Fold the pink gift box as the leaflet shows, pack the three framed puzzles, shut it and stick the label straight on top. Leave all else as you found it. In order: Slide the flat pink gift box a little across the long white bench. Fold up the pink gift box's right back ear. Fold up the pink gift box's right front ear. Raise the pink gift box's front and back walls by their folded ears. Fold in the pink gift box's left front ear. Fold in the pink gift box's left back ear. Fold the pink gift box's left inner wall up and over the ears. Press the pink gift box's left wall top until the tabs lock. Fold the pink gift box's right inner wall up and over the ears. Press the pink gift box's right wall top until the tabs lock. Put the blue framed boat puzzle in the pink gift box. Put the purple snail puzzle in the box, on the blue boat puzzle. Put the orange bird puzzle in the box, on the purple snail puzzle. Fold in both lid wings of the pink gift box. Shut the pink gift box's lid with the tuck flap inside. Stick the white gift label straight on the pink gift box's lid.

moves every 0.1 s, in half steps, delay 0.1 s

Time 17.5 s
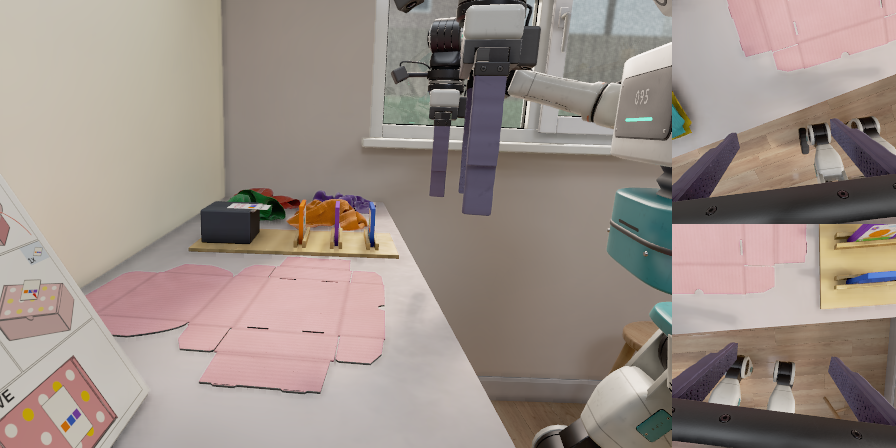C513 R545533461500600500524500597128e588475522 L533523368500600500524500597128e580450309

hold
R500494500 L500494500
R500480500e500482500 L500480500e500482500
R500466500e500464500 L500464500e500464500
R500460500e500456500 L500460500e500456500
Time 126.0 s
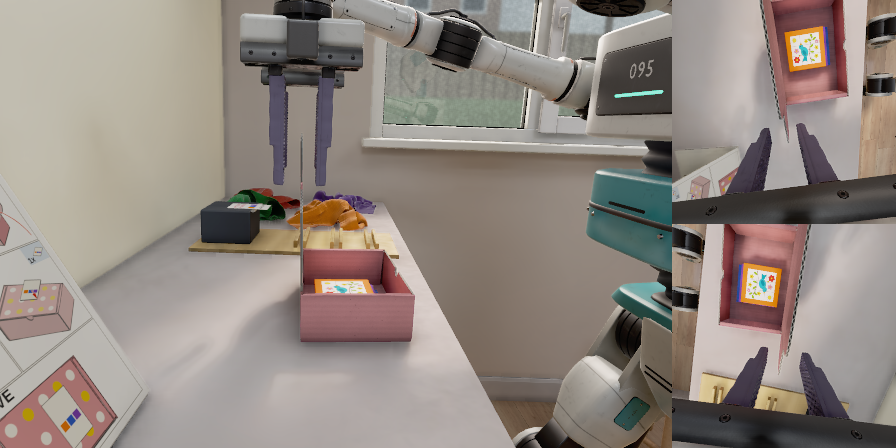C513 R483522440499600500400499493042e550466473 L486521382499600501600501507036e552468347

R500500500500500500497
hold
R502502500500500500497 L500502500
R502510502 L502510502
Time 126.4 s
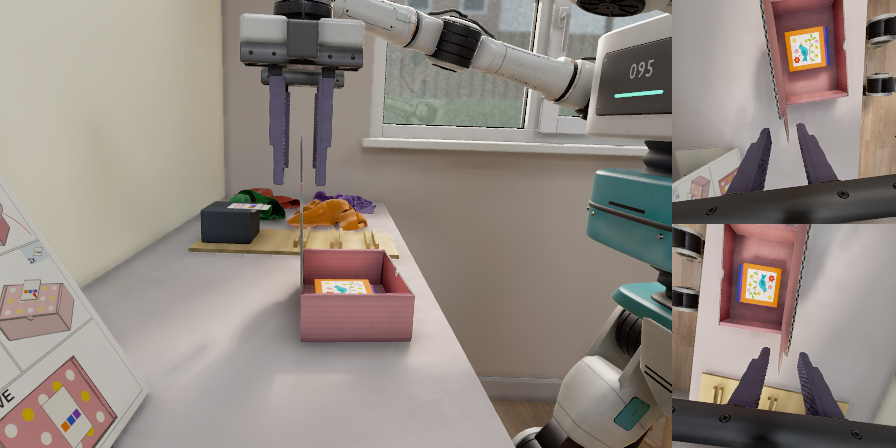C513 R483522440499600500400499493039e550466473 L486521382499600501600501507036e552468347

R501520504 L501520504
R503532504500500498500 L503532506
R505538507 L505540509
R503534504 L503534506
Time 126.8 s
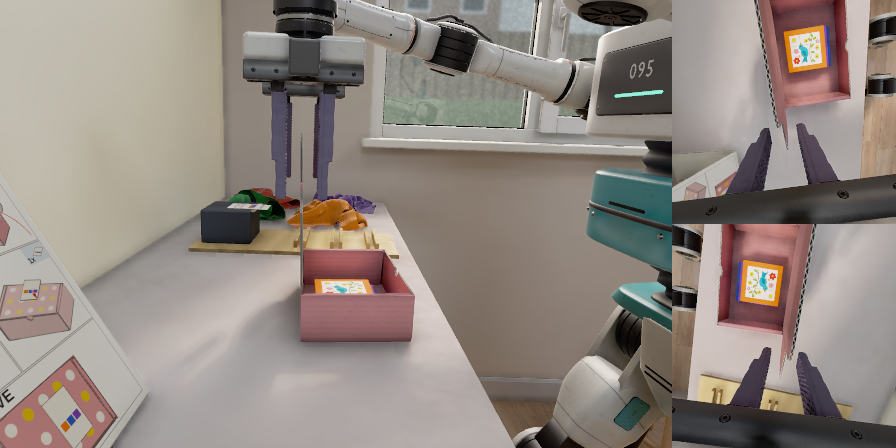C513 R483527441500600500400500493036e549468476 L487527383499600501600501507036e552471346

R501522504 L501524504
R502510502
L500504500
hold
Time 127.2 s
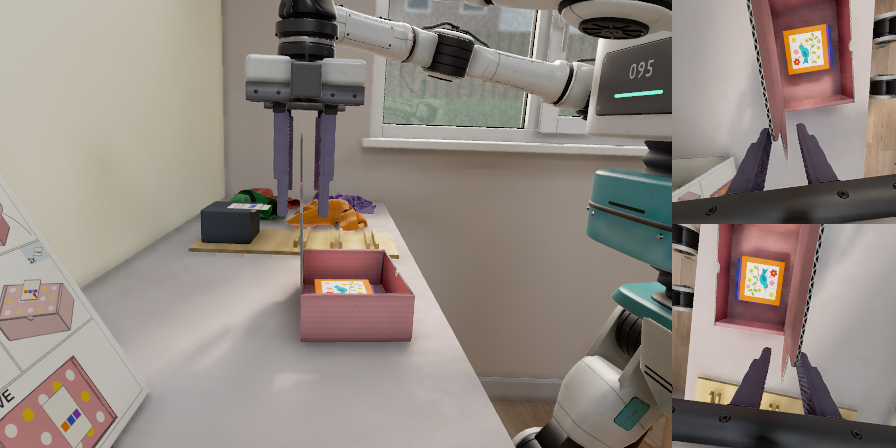C513 R484531442500600500400500493036e549470479 L487531384499600501600501507036e551473345

R500500500500500500464 L500500500500500500464
hold
hold
hold
hold
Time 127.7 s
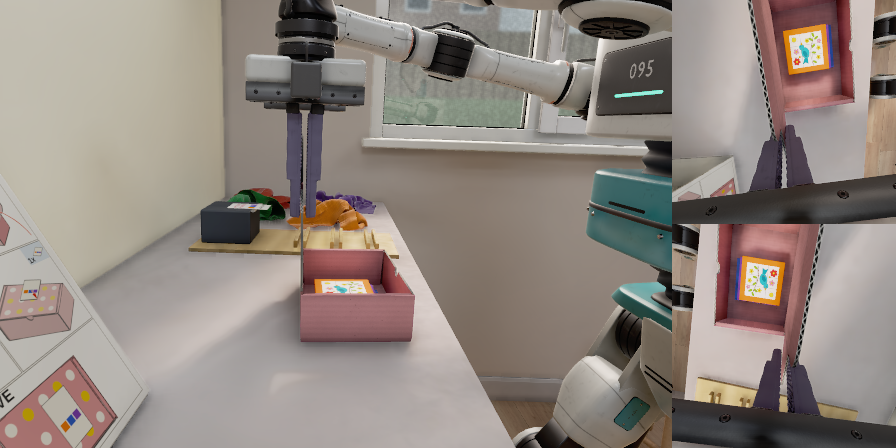C513 R484531442500600500400500493002e549470479 L487531384499600501600501507002e551473345

hold
R500500500500502500500 L500500500500498500500
R500500500500506500500 L502500500500494500500e500490500
R502500500500514500500 L502500500500486500500
R504500499500524500500 L504500501500476500500
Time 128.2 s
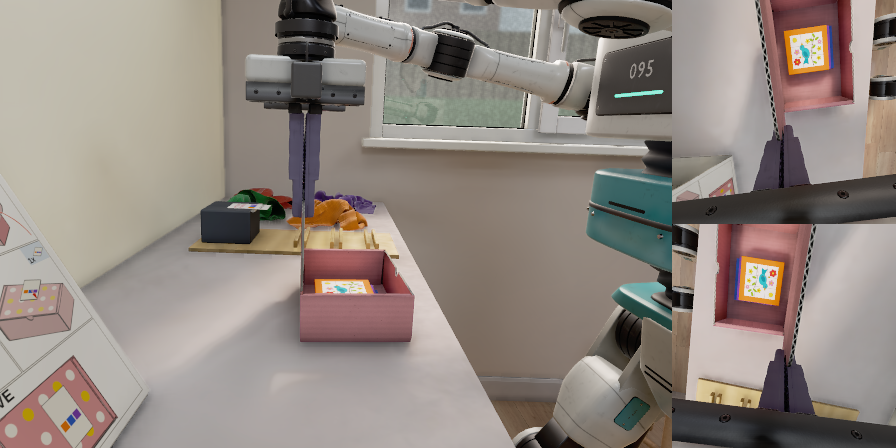C513 R484531442500600500400500494002e549470479 L487531384500600501600500508002e551473345

R506500499500532500500 L504500501500468500500
R506500499500536500500e501490504 L506500501500464500500
R506500499500538500500 L506500503500462500500
R506500499500538500500 L506500503500462500500
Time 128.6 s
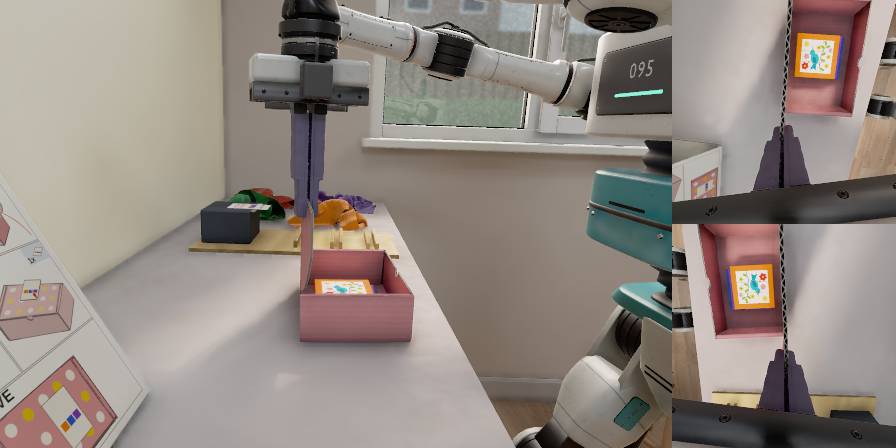C513 R485531442500600500401500517002e549469480 L489531384499600501595500530002e552472343

R506500499500538500500 L506500503500460500500
R506500497500540498500 L505500505500460498500
R506500497500540500500 L505500505500460498500
R506500497500540500500 L505500505500462500500
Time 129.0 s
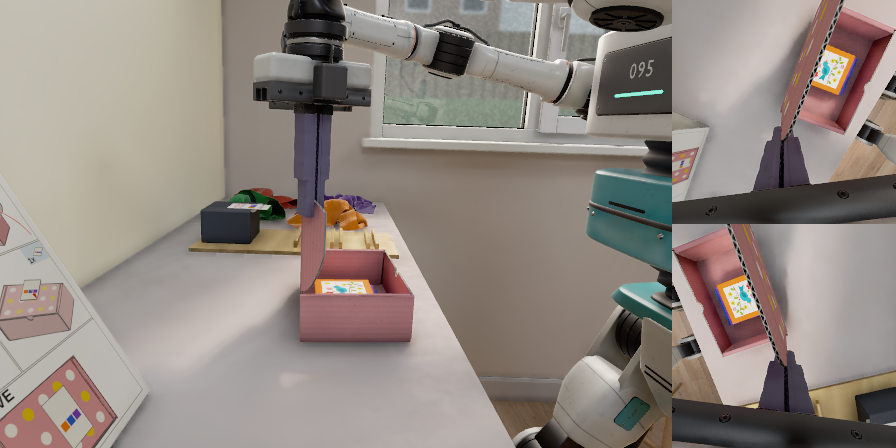C513 R486531441500600500409500541002e549469481 L490531385499600500585501553002e552472343

R507500495500538500500 L507500505500462500500
R505500495500538502500 L505500505500460500500e502490498
R507500495500540502500 L505500505500460502500
R507500495500540502500e505490509 L505500507500462502500
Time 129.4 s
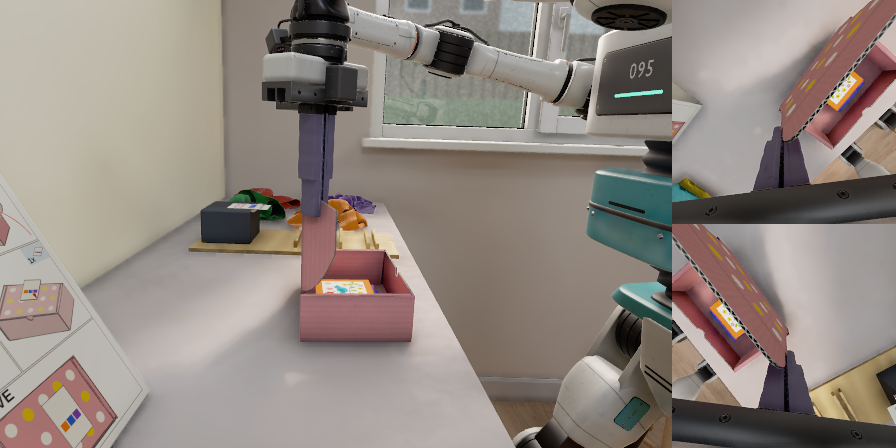C513 R487531440500600500427500568002e549468483 L491531386499600500563500578002e552472342

R507500495499538504500 L507502507502462502500
R507500495497538506500 L507502507501462504500
R509500495497538506500 L509502507501462506500
R509500495497538508500 L509502507503462506500
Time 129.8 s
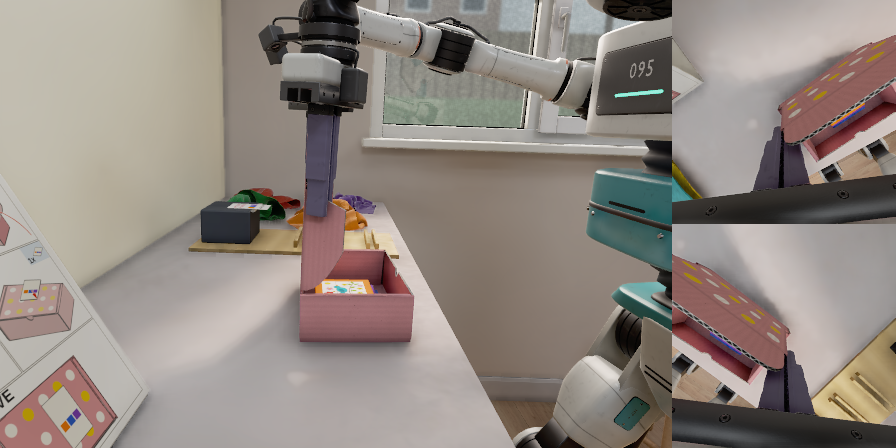C513 R489531439497600500450498586002e550466486 L492531387496600500538502592002e553471339

R511502493497538508500e509484521 L509502507503462508500
R511502493495538509500 L511504507503462510500
R513504496494536513500 L513504508504464513500
R517506496494530519500 L517506506504470519500
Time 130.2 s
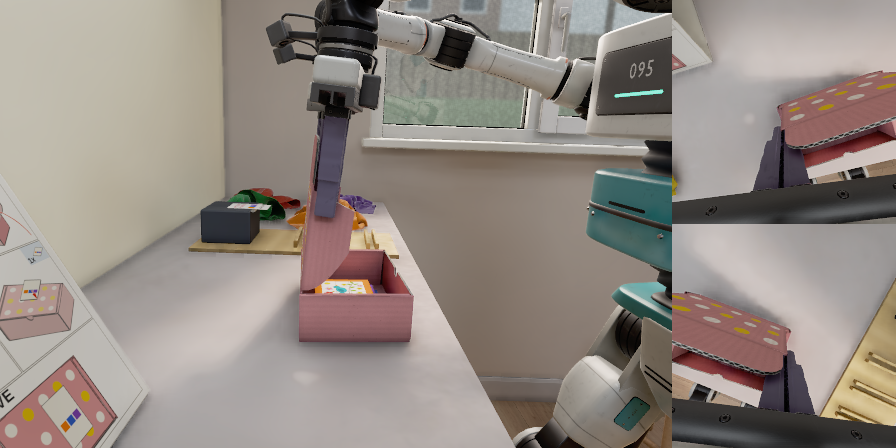C513 R491532438490600499476498597002e552464491 L494532388489599499510502599002e554470335

R523508497495524524500 L521510507503476523500e517488460
R526512499494518530500 L526514505502482529500
R528516500494510533500 L528516504500488532500
R528520502495506536500 L530520502500494534500
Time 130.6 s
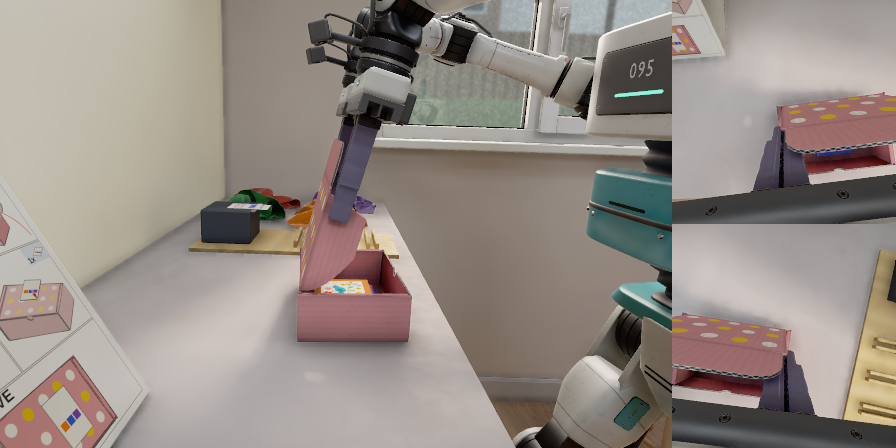C513 R496534438472596498494500600002e556460501 L499533389471596498492499600002e557468326

R528522502495502536500e519488529 L530522502497498536500
R528524502497502538500 L528524502497498536500
R528526504497502536500 L526526503497498536500
R524528503497500536500 L524528501497498536500
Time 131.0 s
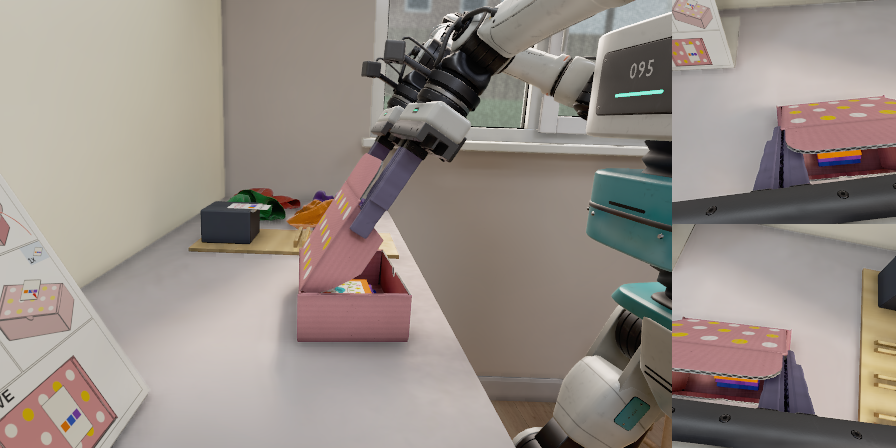C513 R502538438446584497497502600002e560457508 L505538390445583496490497599002e560468321

R522530503497500536500 L522530501495500536500
R520530503497500536500 L518532500495500536500e481530526
R516530500497500536500 L514530500498498534500e479534536
R514526500496498530500 L512526500496498528500
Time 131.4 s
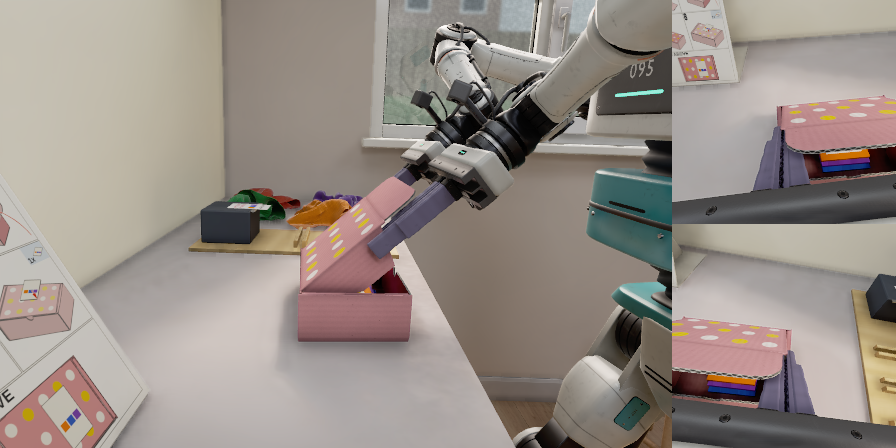C513 R507544439424565495496502600002e557464508 L510544390423564495491497600002e557474323

R510520499497498522500 L508520501497500522500
R504510499498498512500 L504512501499500510500
R502504498e499518506 L500504500499498504500
hold
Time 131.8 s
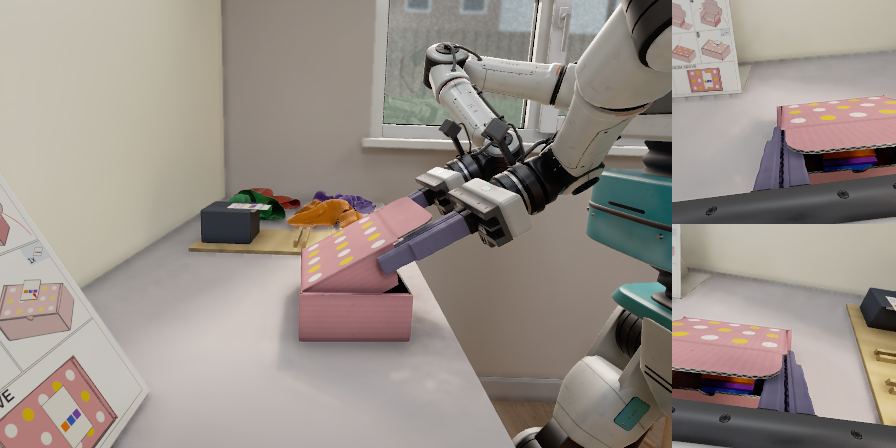C513 R509548439414550495495502600002e554473504 L512548391413550495492496600002e554481329

R500500498
hold
hold
L498500500500500500522
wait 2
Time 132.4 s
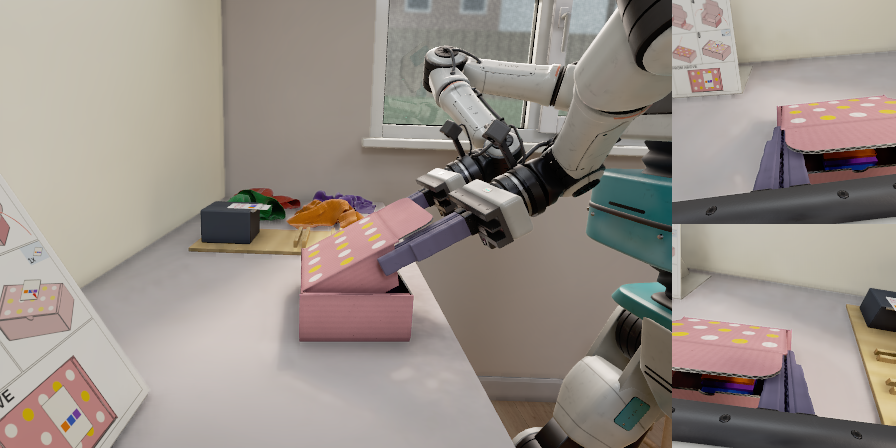C513 R509548439414550495495502600002e554475505 L512548391413549495492496600002e554481329

hold
hold
hold
L502500500
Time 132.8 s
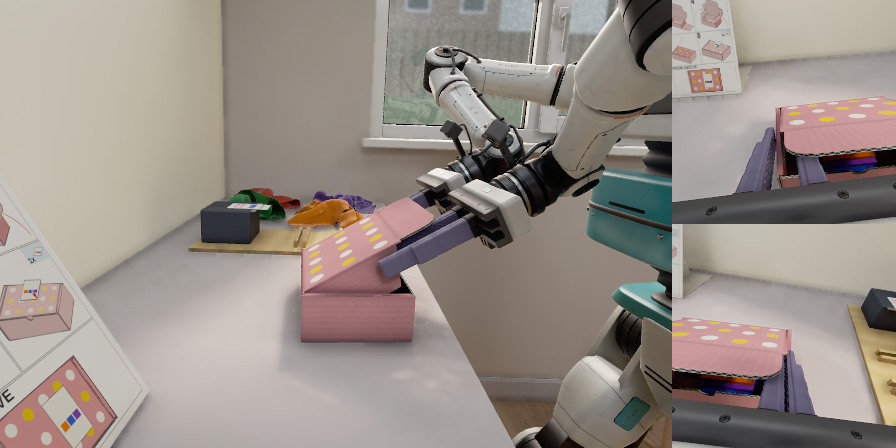C513 R509548438414550494494503600002e554474505 L512548391413549494492497600024e554481329

L510496499
L521488497500500498500
L534480488501502496500
L538474475503508494500e522470454
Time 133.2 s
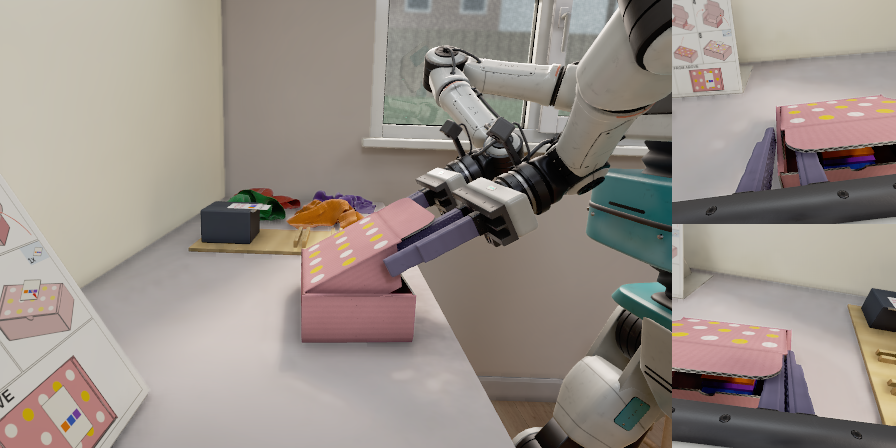C513 R509548438414550494494503600002e554474505 L514547390413550494492496600024e554481329

L523472461506516487500
L504472456508522481500
L482470469509526479500
L467468488511528479500
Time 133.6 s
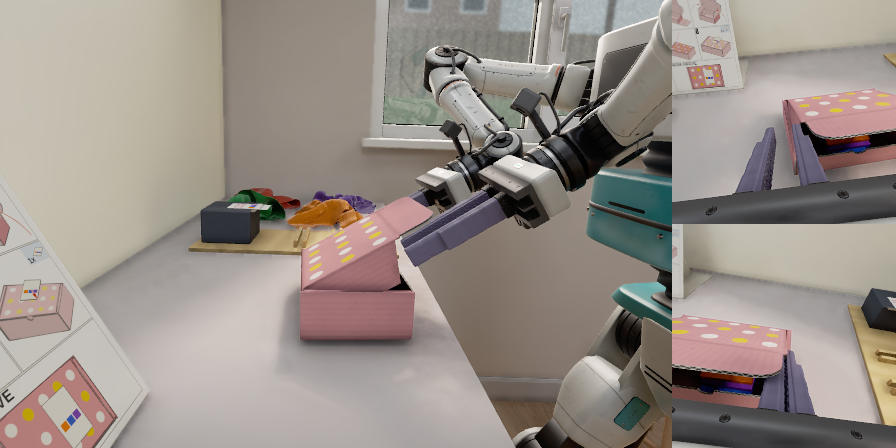C513 R509548439414550494494503600002e554474505 L519542384417556503500494600024e565472311

L460470501511528479500
L456476511511530477540e548468468
L457486519513532477540e525468491
L461494523513530477540e505476505
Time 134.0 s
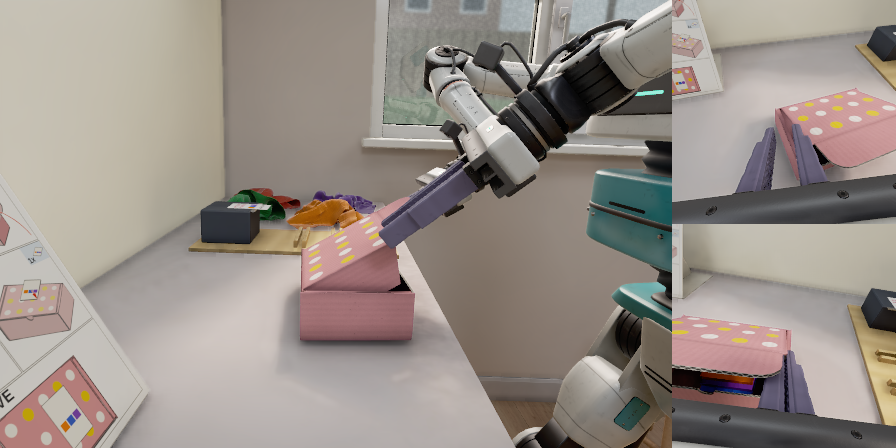C513 R509548438414550494494502600002e554474505 L511535382432569526521484596024e580465297

L460502525511530477540e487500510
L460506531511530479540e472528513
L461512539513530479538e457546523
L461516551511530477500e443552539
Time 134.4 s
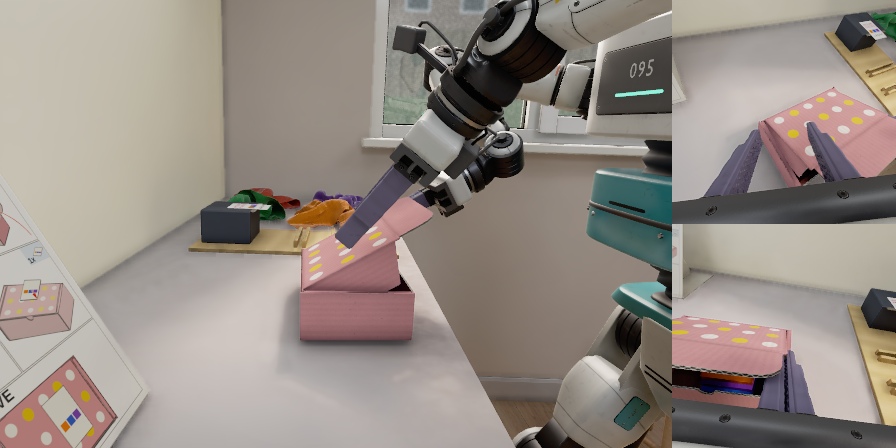C513 R509548439414550494494502600002e554474505 L502535387452575546538470588064e578465299

L457520569511530479500e430552562
L457526581511528479500
L457530585510526481500
L461532584510524483500
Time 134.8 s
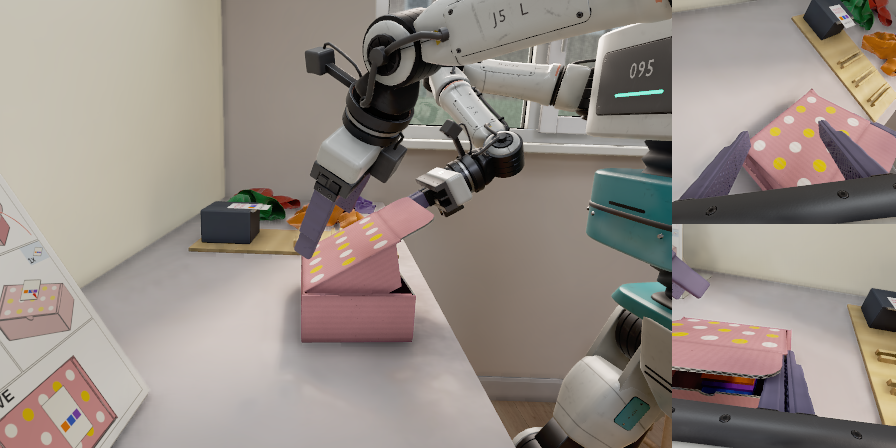C513 R509548438414550494494502600002e554474505 L494538399474577559548458577096e564477311

L473538573508518487500
L487542557505512493500
L499540538e487520539
L507532523
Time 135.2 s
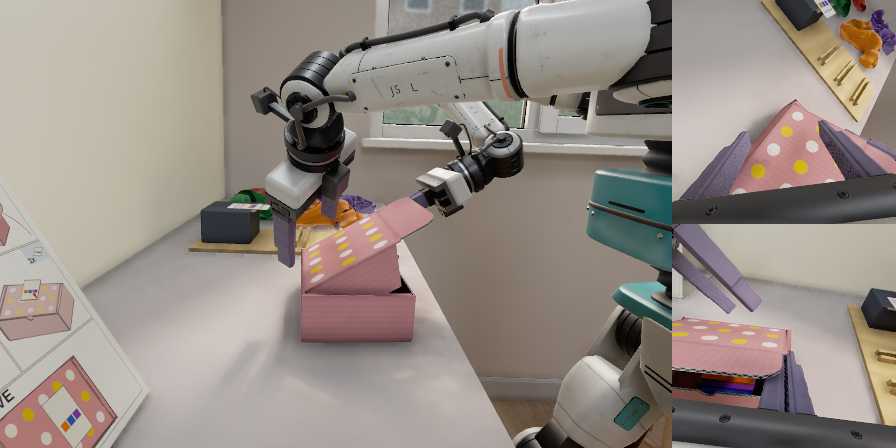C513 R509548439414550494494502600002e554474505 L487547418495574567555446564096e553489332

L507518511
R500500500500500500522 L504510502
L500502500
hold
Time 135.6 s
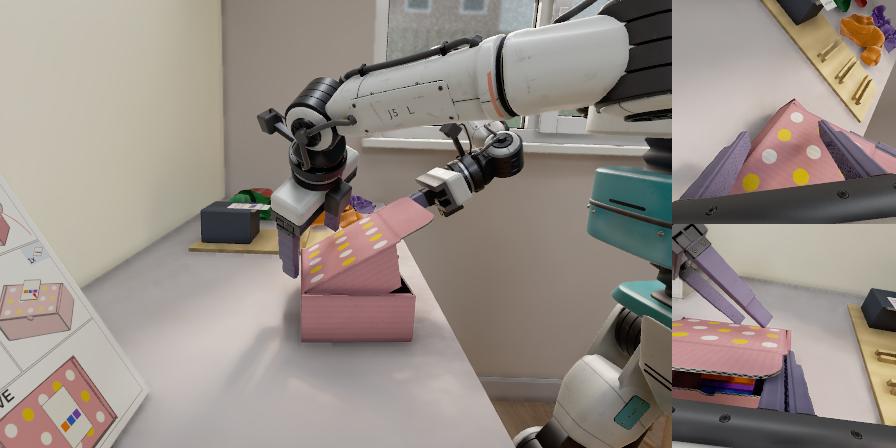C513 R509548439414550494494502600002e554474505 L489552421495574567555446564096e553490333

L500500500
hold
hold
R502498500
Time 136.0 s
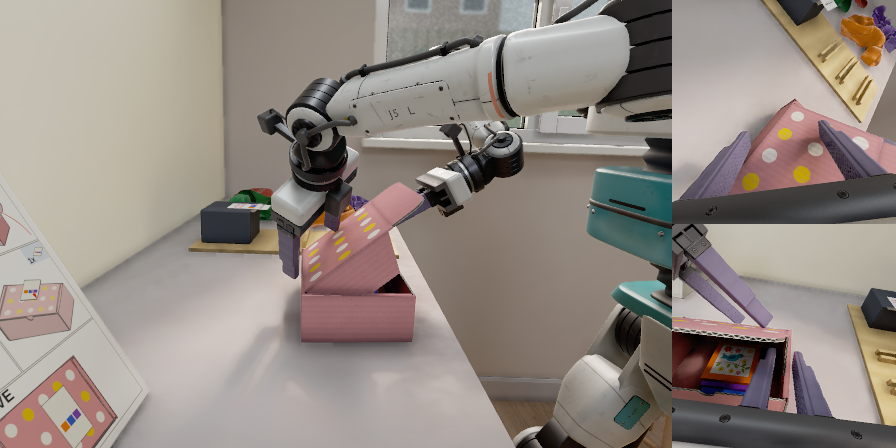C513 R509548439414550494494502600024e554474505 L489552421495574567555446564096e553490333

R510494501
R520484501498500498500
R537470497499498496500
R545462492497494492476
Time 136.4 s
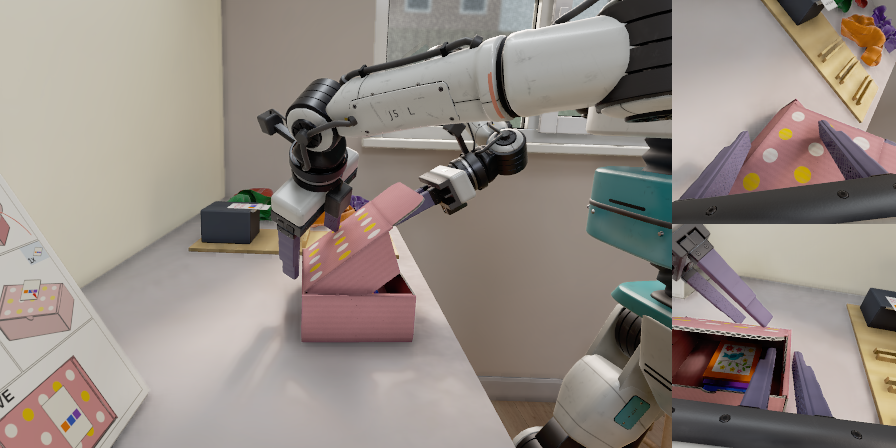C513 R511546439414551494494503600024e554473506 L489552421495574567555446564096e553490333

R540466487496490485500
R530472484494488481500e528460532
R529476481492488481500e530462534
R529474476490486481500
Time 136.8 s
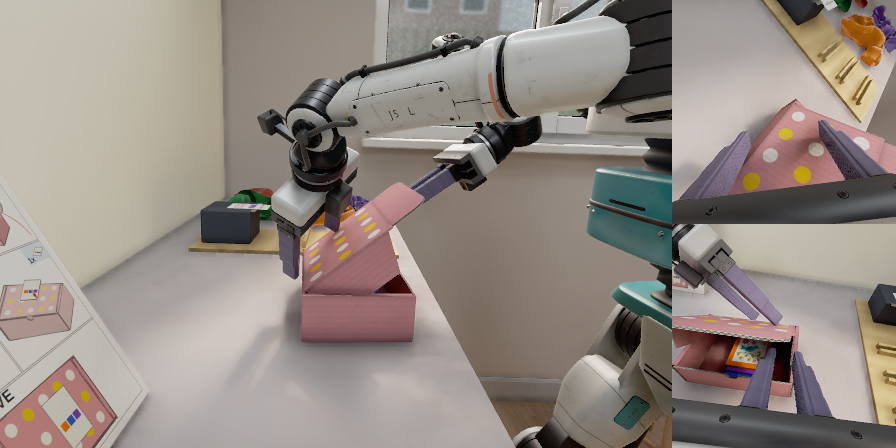C513 R520539436420559487488507599024e558466511 L489552421495574567555446564096e553490333

R533464462489480478500 L500498500500500500500
R533458446486478482500
R522460434486480496500e505482495
R510470437489484509500e489494478
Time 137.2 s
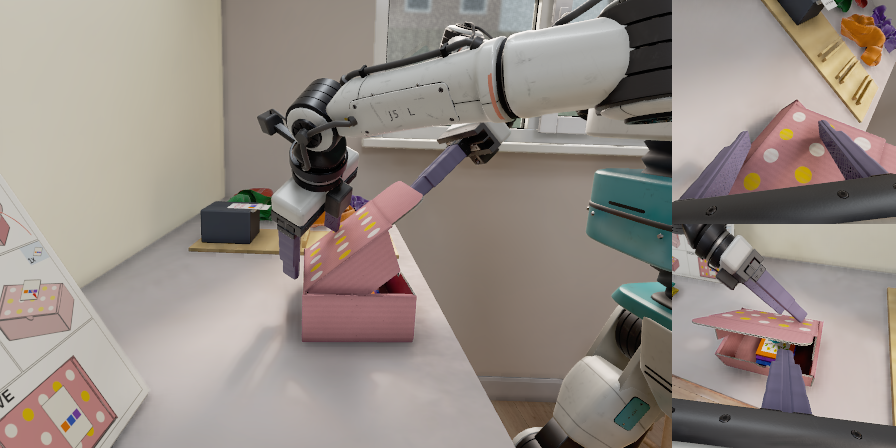C513 R527532428432568471477518596000e565460517 L489552421495574567555446564096e553490333

R498480453492490513500e482506480
R493490473495494511500e488508486
R495496489497498508500
R498500498
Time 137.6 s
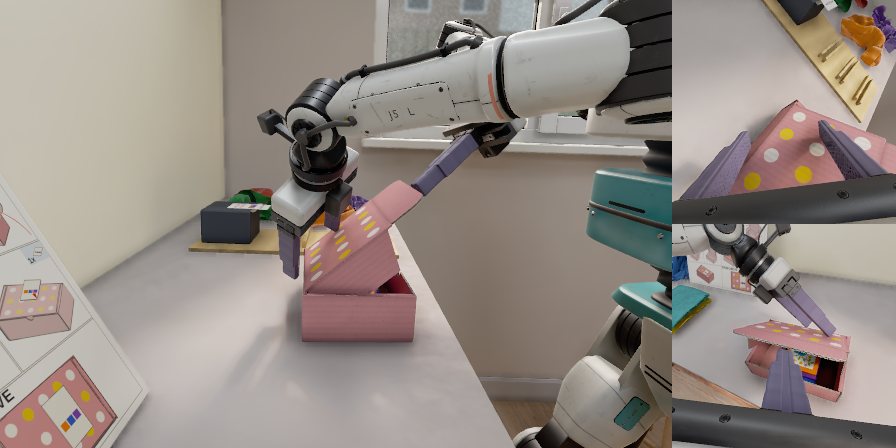C513 R527527418430561462468521592000e562460513 L489552421495574567555446564096e553490333

hold
R500500500
hold
R498502498
R496506498500500502500
R496514498499502504500
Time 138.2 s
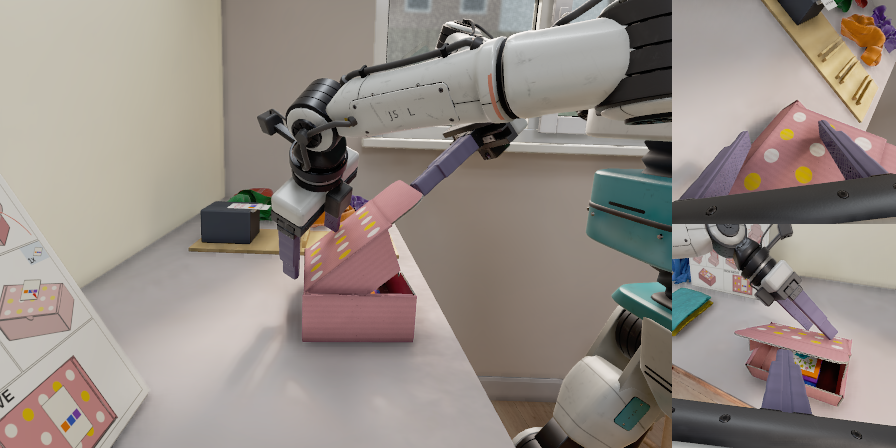C513 R527527417430559461467521592000e561460512 L489552421495574567555446564096e553490333

R498522498499502504500
R504528499
R510532501500500498500
R512536502501500496500
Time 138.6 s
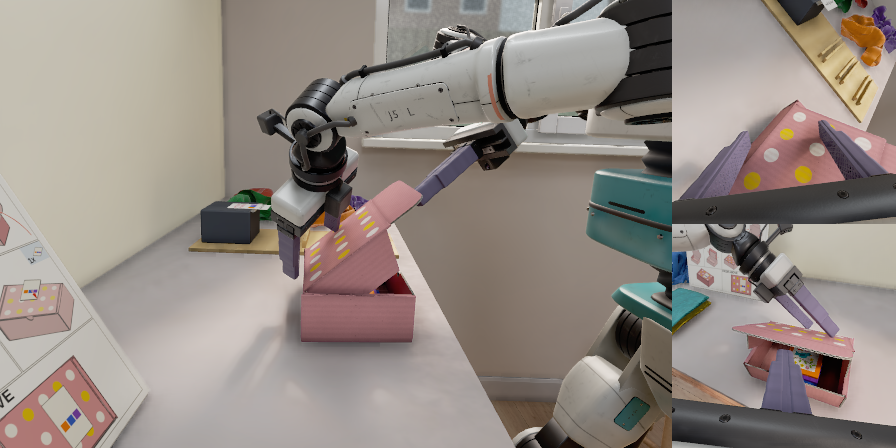C513 R527531417428558462468521592000e559464510 L489552421495574567555446564096e553490333

R512540502e488524486
R506538501499500510500e482536480
R500532500499500522500
R500528500499500526500
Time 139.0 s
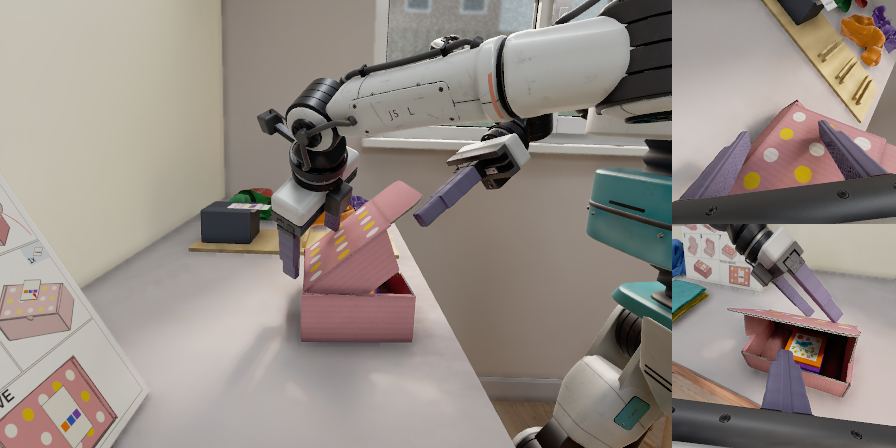C513 R529539417427557462467520592000e556470508 L489552421495574567555446564096e553490333

R498526500499500524500
R490536499498500518500
R478542497499500510500
R468536498499500504500e505542511 Le500502500
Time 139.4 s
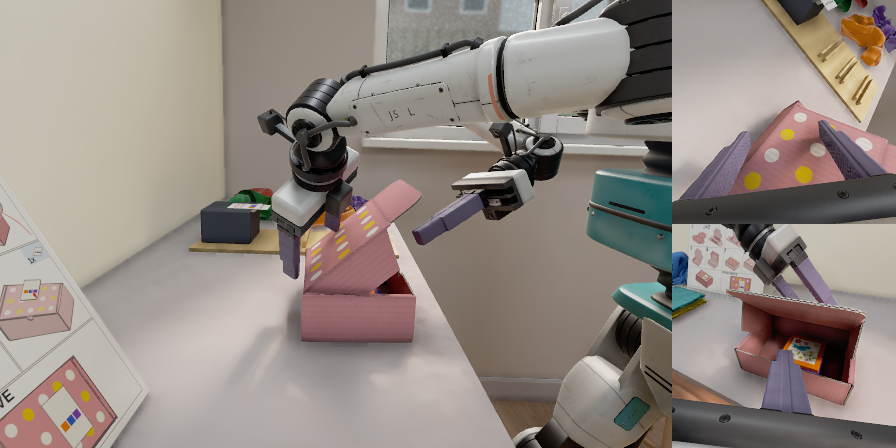C513 R528546417419543461464515592000e552483502 L489552421495574567555446564096e553490333

R466526500
R474516501
R484508498500500500500
R492502499
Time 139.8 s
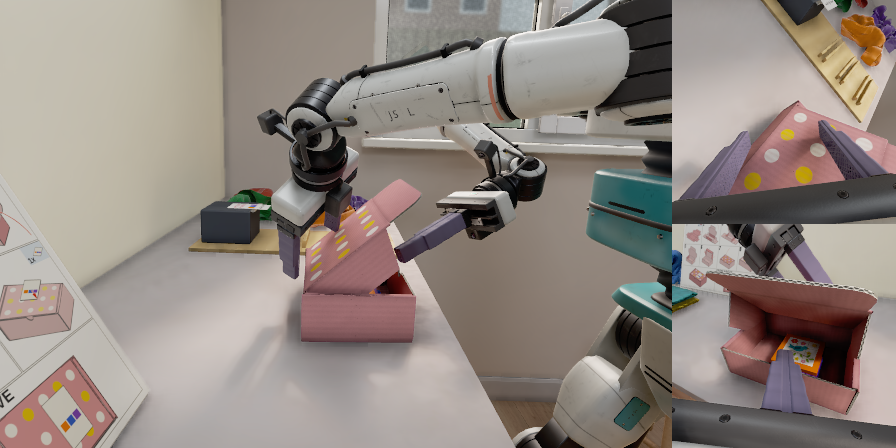C513 R521552417418541461464515592000e553489504 L489552421495574567555446564096e553491333

R498500500
hold
hold
R510492501500500498500
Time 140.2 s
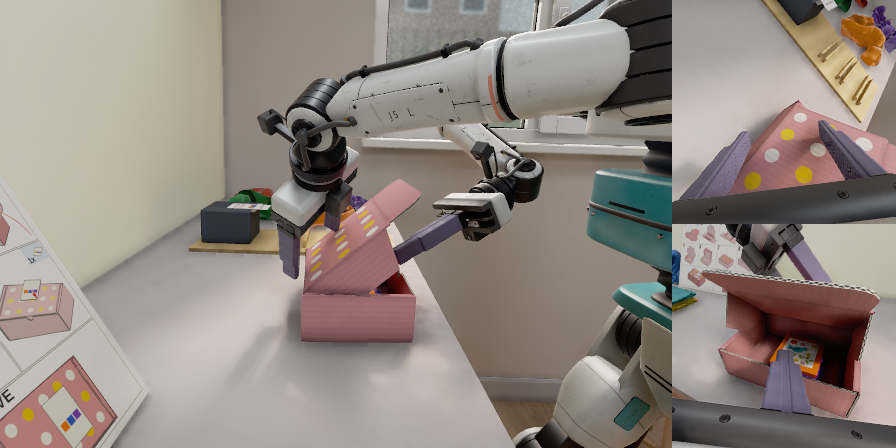C513 R520552416418541461464515592000e553489504 L489552421495574567555446564096e553491333

R522480503501500494500 L502500500500502500500
R534460504501502490500 L504500501
R540448505502502486500e503452504 L504500501500502500500
R530448504501502480500e509436511 L504500501500502500500
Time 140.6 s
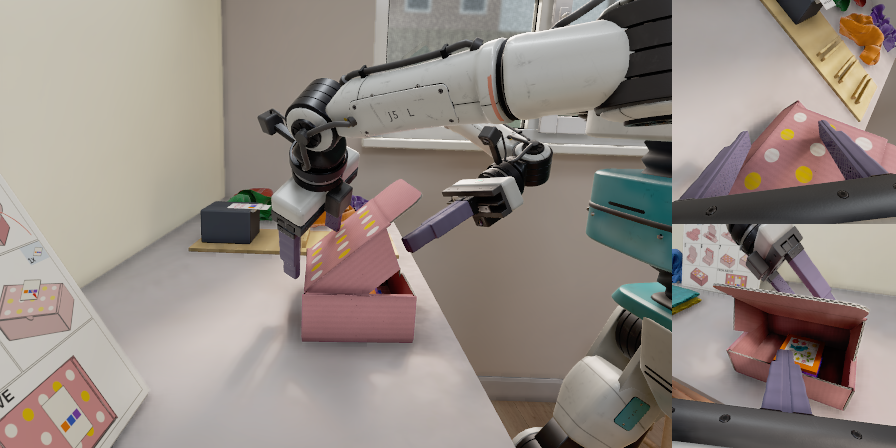C513 R526546417420546462466516593000e553486506 L489552421495574567555446563096e553491333

R516456502501502474500 L502502500500502500500
R510460503502500472500 L502502500500502500500
R510456501501500474500
R504448497
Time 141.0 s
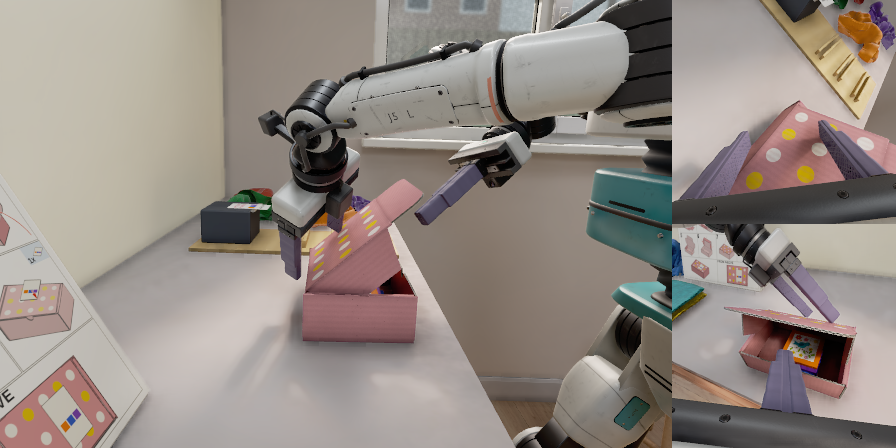C513 R530536418430561463470522593000e556472510 L490552421497574567556446563096e553491333

R495448493500500498500e516458504
R489464495499500506500e508476499 L500500500
R488482496499500510500e500492498
R492494497e497502496
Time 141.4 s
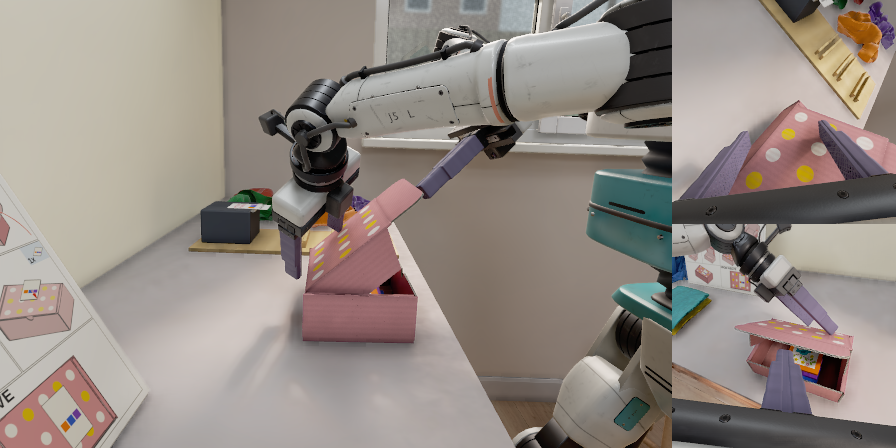C513 R529528417431562463471522593000e560464512 L490552421496574567556446563096e553491333

hold
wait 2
L500502500
L500504500
L500506500
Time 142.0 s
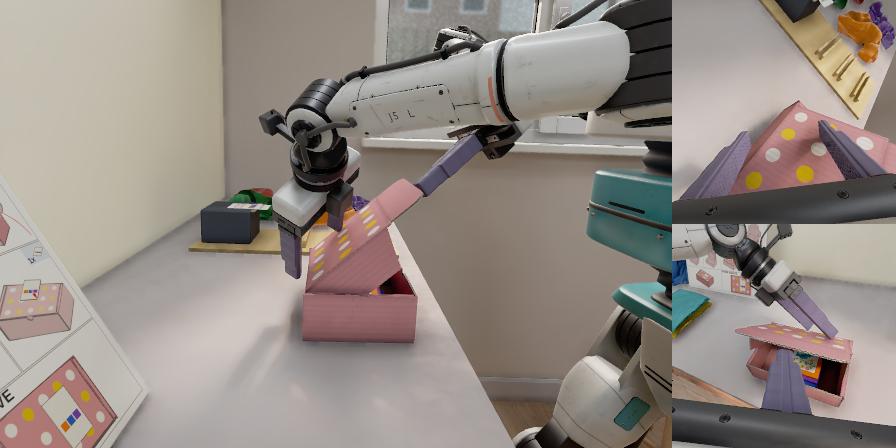C513 R528527416429560463470522593000e559464511 L490552421496574567556446563096e553491333

L500506500
L500504500
hold
hold
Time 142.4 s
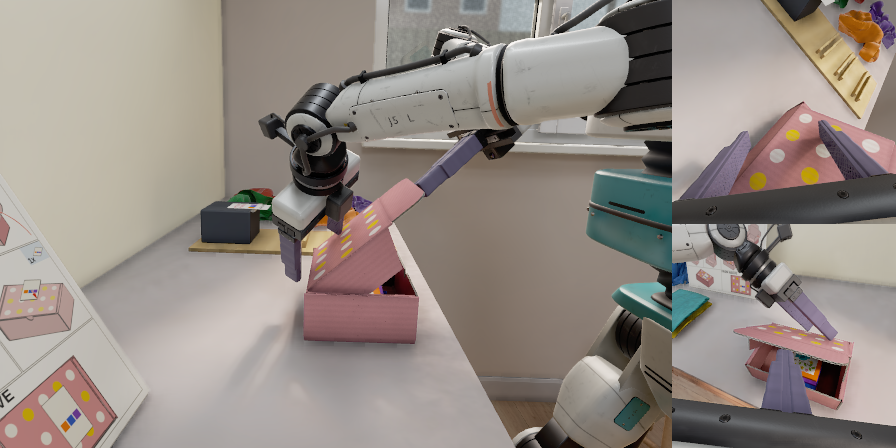C513 R528527416429560463470522593000e559464511 L490553421496574567556446563096e553492333

R500496500 L502498500500502500500
R498492498500502498500 L504494502
R497486496501506494500 L508490503500504500500
R497484496501508494500 L510488503500508500500
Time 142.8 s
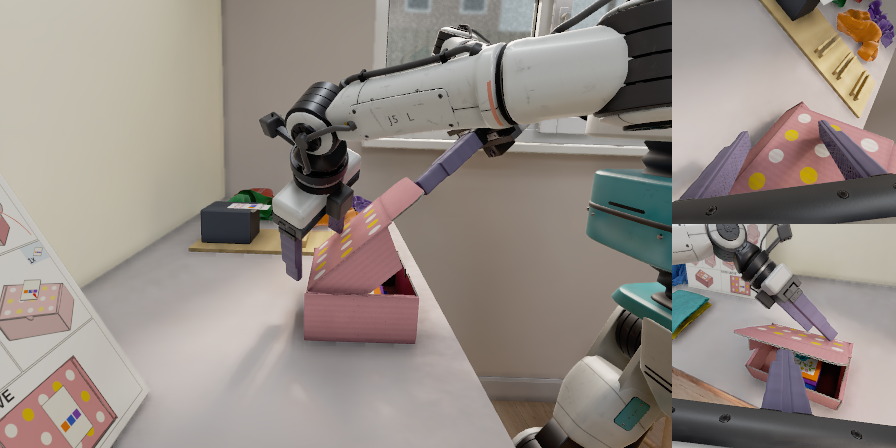C513 R528526416429561464471522593000e559463511 L490552422497574567557446562096e553491333

R499486496501506496500 L510490503
R498492498 L505492505500504500500e500488502
R500496500500500498500
hold
